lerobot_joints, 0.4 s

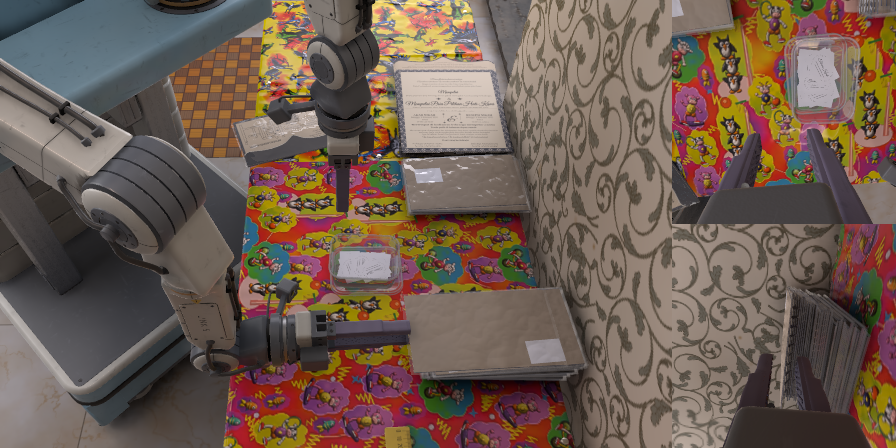R joints -16 93 88 -32 -91 89, 784 91 82, 67 74 0, 0 0 -100, 20. L joints -1 38 134 1 8 45, 588 181 137, 0 0 -100, 71 -71 0, 40. Torso joints 529. Camera 986 -235 832, -42 42 -80, 72 70 0
{"right_j1.pos": -15.7, "right_j2.pos": 93.1, "right_j3.pos": 88.5, "right_j4.pos": -32.1, "right_j5.pos": -91.2, "right_j6.pos": 89.2, "right_grip.pos": 25, "left_j1.pos": -0.7, "left_j2.pos": 38.4, "left_j3.pos": 133.5, "left_j4.pos": 0.9, "left_j5.pos": 7.9, "left_j6.pos": 44.8, "left_grip.pos": 50, "t1.pos": 528.7}

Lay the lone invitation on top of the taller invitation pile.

{"right_j1.pos": -16.0, "right_j2.pos": 90.7, "right_j3.pos": 90.7, "right_j4.pos": -31.9, "right_j5.pos": -91.1, "right_j6.pos": 89.4, "right_grip.pos": 25, "left_j1.pos": -0.6, "left_j2.pos": 38.4, "left_j3.pos": 133.5, "left_j4.pos": 0.9, "left_j5.pos": 7.9, "left_j6.pos": 44.8, "left_grip.pos": 50, "t1.pos": 528.7}
